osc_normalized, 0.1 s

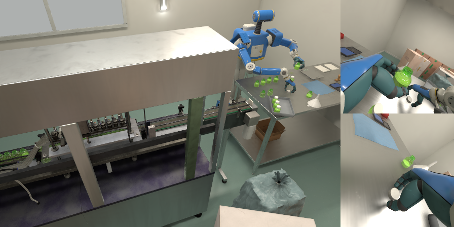R 654 84 917, 0 0 -100, 77 64 0, 46, tips 15 17 124, 21 77 126, 4 77 125. L 519 238 1101, 53 -78 -34, -83 -56 0, 42, tips 15 -16 124, 22 -73 125, 5 -73 125. Base. Camera 2154 -1718 2236, -73 25 -63, 32 95 0

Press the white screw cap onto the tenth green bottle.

[0.000, 0.000, 0.000, 0.000, 0.000, 0.000, 0.19, 0.000, 0.035, -0.004, 0.000, -0.029, 0.000, 0.000, -0.028, 0.000, 0.000, 0.000, 0.000, 0.000, 0.000, 0.000, 0.43, 0.006, 0.000, 0.004, 0.000, 0.000, 0.000, 0.000, 0.000, 0.000, 0.000, 0.000, 0.000]
